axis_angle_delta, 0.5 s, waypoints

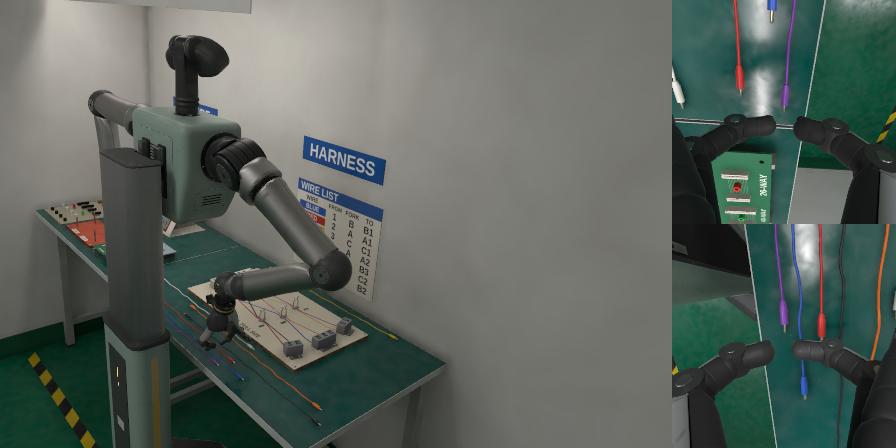R 63 -145 70, 1 24 -97, 100 -1 1, 13, tips 0 -17 129, 23 97 134, 0 14 130, -23 97 134. L 61 521 79, 1 0 -100, -100 0 -1, 13, tips 0 17 129, 23 -99 132, 0 -14 130, -23 -103 129. Base. Camera -666 -1315 977, 67 66 -34, 72 -68 9

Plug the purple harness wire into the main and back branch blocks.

right position: 0.1 1.2 -1.8; rotation: -1.00 -0.06 -0.01 4.0; gripper: 1.3; thumb: 0.0 0.0 0.0; index: 0.0 0.4 -0.4; middle: 0.0 0.0 0.0; ring: 0.0 0.4 -0.4
left position: 0.0 0.0 -2.5; rotation: 0.23 0.27 -0.94 0.3; gripper: 1.3; thumb: 0.0 -0.1 -0.1; index: 0.0 -0.5 -0.4; middle: 0.0 0.0 0.0; ring: 0.0 0.0 0.0
base: 0.0 0.0 0.0
